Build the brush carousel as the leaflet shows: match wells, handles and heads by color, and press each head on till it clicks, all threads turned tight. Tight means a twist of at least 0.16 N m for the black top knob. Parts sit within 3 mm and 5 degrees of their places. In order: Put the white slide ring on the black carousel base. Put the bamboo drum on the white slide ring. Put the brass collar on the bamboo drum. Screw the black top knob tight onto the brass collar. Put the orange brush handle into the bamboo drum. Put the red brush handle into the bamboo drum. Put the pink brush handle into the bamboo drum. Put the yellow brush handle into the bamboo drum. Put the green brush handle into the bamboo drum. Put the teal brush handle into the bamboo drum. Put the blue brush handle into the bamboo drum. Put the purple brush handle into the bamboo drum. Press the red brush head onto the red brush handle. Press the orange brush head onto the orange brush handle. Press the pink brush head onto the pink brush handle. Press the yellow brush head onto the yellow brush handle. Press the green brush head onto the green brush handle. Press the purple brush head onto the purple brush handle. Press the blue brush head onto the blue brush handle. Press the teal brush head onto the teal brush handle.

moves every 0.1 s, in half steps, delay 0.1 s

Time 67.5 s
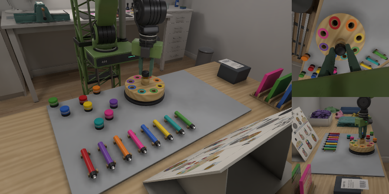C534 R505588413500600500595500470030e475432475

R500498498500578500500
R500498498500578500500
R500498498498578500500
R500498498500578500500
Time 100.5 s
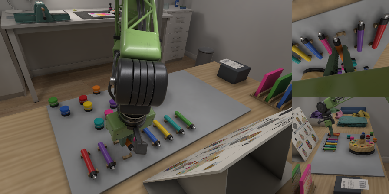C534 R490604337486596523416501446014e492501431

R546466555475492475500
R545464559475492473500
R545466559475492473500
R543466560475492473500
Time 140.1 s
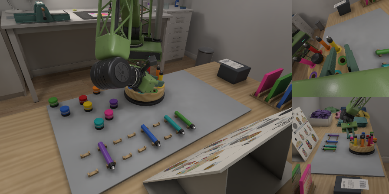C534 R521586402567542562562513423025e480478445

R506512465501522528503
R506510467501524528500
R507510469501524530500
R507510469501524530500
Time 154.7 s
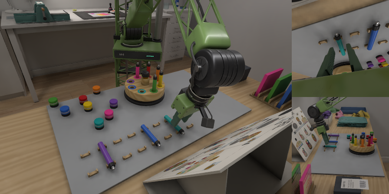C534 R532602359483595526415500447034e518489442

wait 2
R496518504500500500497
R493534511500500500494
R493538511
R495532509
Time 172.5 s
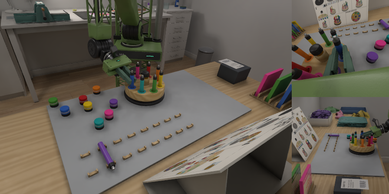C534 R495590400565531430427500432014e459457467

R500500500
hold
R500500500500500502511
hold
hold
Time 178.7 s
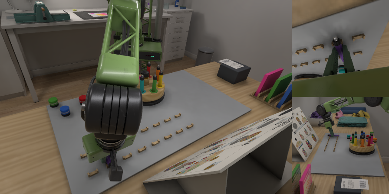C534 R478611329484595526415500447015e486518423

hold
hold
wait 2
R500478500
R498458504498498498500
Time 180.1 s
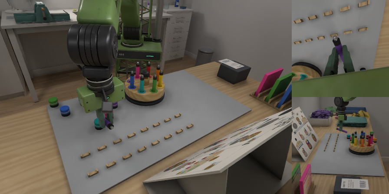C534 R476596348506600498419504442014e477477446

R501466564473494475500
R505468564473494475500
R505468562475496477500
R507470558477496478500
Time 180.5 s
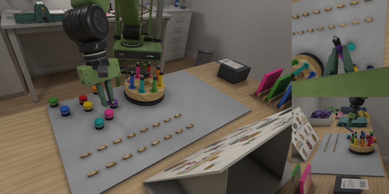C534 R477589363524595478422505438014e471458464

R508472553478496480500
R512472551480496482500
R512472551480494482500
R514472553478494480500
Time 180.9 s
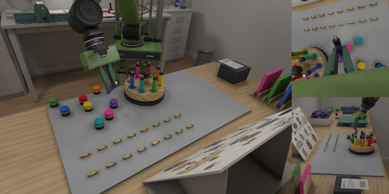C534 R479582375538585463424506435014e467447477

R516470555478496480500
R520476556477496478500
R523484558475494479500
R525492562475494477500
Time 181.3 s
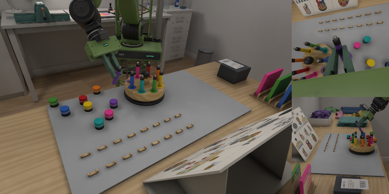C534 R482577386549573452427505432014e464441486

R528496565473494477500
R528502565473494477500
R529504565473494477500
R527504561473494477500
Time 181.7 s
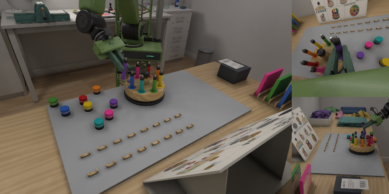C534 R489576402563550441430503428014e460440488

R524504556477494478500
R518510538484496486500
R510516521491496493500
R505518509498498496500
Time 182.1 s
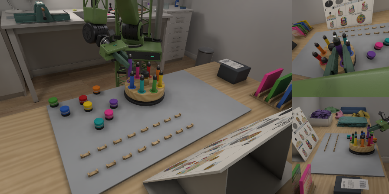C534 R493578412570532436432500426014e456445482

R502510504
R502502502
hold
hold
hold
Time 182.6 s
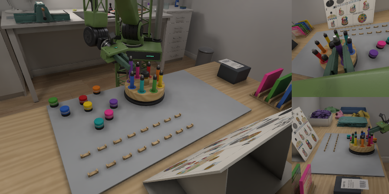C534 R493580413570531436433500426014e455447479

hold
R500510498
R500518498
R500520498
R500516500
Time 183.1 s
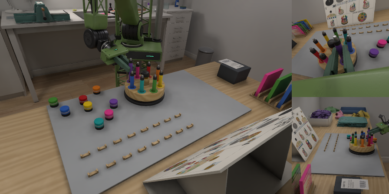C534 R493582413570531436433500426014e455449477

R500516500
R500518500
R500522500
R500524500
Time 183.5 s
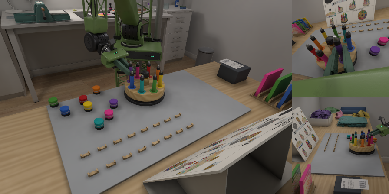C534 R493586413570531436433500426014e454452473

R500518500
R500514500
hold
hold
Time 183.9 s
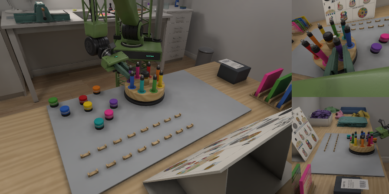C534 R493590413570531436433500426014e453456470

hold
R500502500500500500511
hold
R500500500
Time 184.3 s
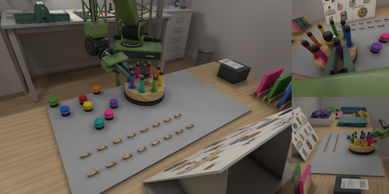C534 R493590413570531436433500426020e453456469

hold
hold
hold
R489486511
R474474519500500502500
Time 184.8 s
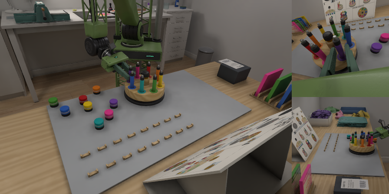C534 R493590413570531436433500426025e453456469

R461476514507500509500
R458488501516500514504
R458500489520500520500
R457512477523502526504
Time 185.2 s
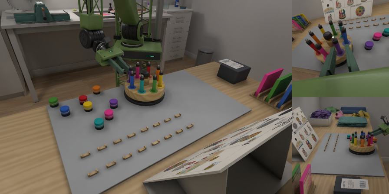C534 R486586415568539438433501426029e450449479

R461518472525502525500
R459514474525502525500
R459516474525504527500
R459514476525504527505
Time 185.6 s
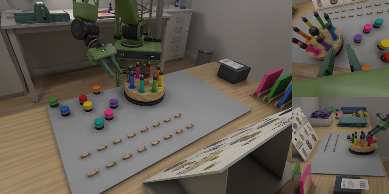C534 R476589410559561447432502427033e452443485

R459514474525502525500
R457514475525502525500
R461512478523502526500
R464510480521502522505
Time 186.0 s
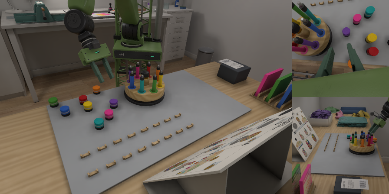C534 R468592405546578458431502428038e455442486

R466510482518502520500
R468510483518502520500
R470508483518502520500
R468508483518502520500
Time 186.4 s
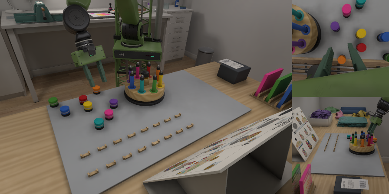C534 R460594401532590471429502429043e457443484

R468508483518502520505
R464508482520502520500
R462510480523502522500
R462510480521502524500
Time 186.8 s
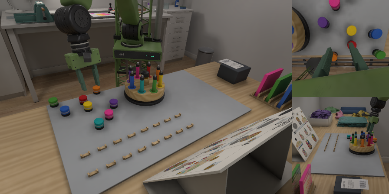C534 R452596396516598486428501431048e459447479

R466510484519502522500
R479518490512502513500
R489522495505500506503
R496516500502500504500
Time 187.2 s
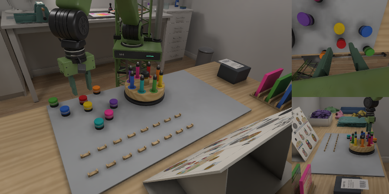C534 R445598392502600498427500432048e460452472

R500508500
hold
hold
hold
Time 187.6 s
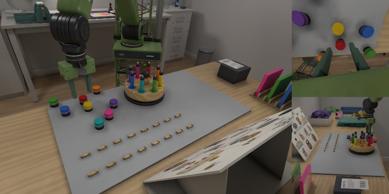C534 R444601392500600500427500432051e460454470

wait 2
R500512500500500500496
R500526500500500500494
R500534500
R500534500500500500497
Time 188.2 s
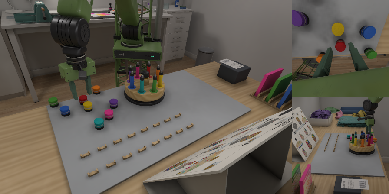C534 R444604392500600500427500432045e460455469

R500530500
R500524500
R500512500
hold
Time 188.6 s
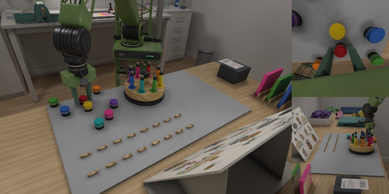C534 R444610392500600500427500432042e459458465

hold
R500500500500500500460
R500502500500500500460
R500500500500500500460
R500500500
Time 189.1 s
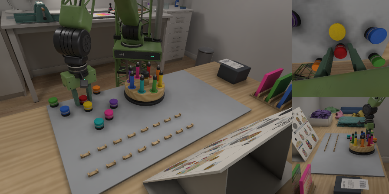C534 R444611392500600500427500432042e459459465

hold
R500500500500500500465
hold
hold
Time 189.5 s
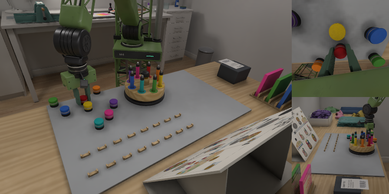C534 R444611392500600500427500432030e459459465

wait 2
R500476502
R507450505
R532436518
R558436532
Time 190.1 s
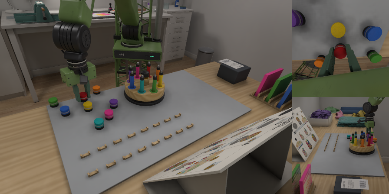C534 R444607393500600500427500432030e460455468

R573434540
R575434542
R577436542
R577434544
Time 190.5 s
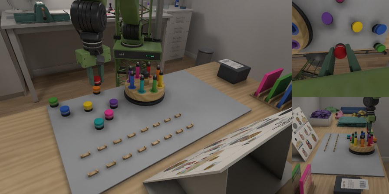C534 R458593400500600499427499432030e470444481

R577434544
R577436542
R577440544
R580444545
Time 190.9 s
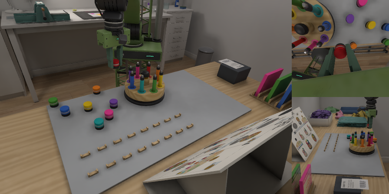C534 R475578409499600499427499432030e480434495

R586456547
R590470548
R588484548
R577496544
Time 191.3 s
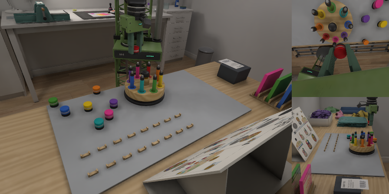C534 R496566421499600499427499432030e489427508

R552510528
R526518513
R511516505
R504508504
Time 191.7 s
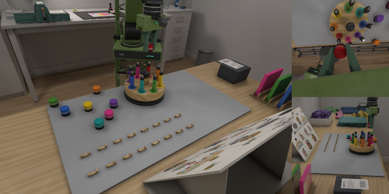C534 R508567428499600499427499432030e494426512

hold
hold
hold
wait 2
R500516500
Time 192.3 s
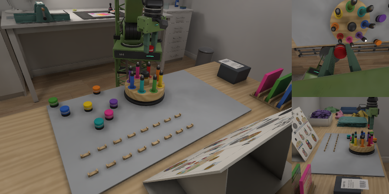C534 R509569428500600500427500432030e495426511

R500532500
R502540500
R500538502
R500532500
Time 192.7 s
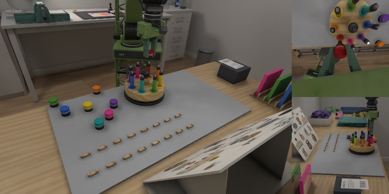C534 R509574428500600500427500432030e495428507

R500524500
R500518500
R500516500
R500518500
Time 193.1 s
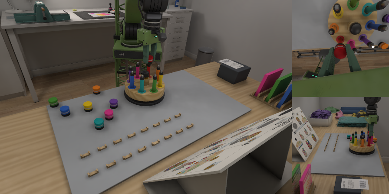C534 R509580428500600500427500432030e496430503

R500520500
R500516500
hold
R500514500502500500500
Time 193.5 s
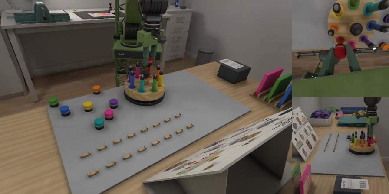C534 R509582428500600499427500432030e496430502

hold
hold
R500502500
R500490500
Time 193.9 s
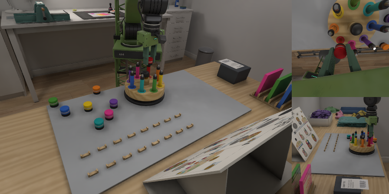C534 R509582428500600500427500432030e496430502

R500480500
R500476500
R500484500
R500492500
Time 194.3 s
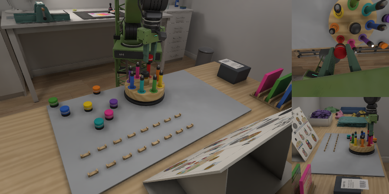C534 R509578428500600500427500432030e496429505

hold
hold
hold
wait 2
R500508500
